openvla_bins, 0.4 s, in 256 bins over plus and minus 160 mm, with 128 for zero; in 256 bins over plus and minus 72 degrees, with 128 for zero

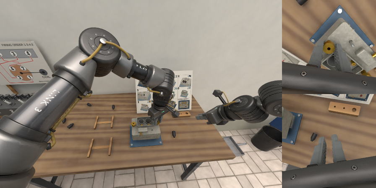R 304 117 550, -28 32 91, 87 -31 38, 14. L 93 155 597, 0 77 63, -82 36 -44, 23. Base. Camera 1474, 0 -77 -63

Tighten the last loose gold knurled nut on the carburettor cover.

128 128 128 128 128 128 32 128 128 128 128 128 128 89 128 128 128
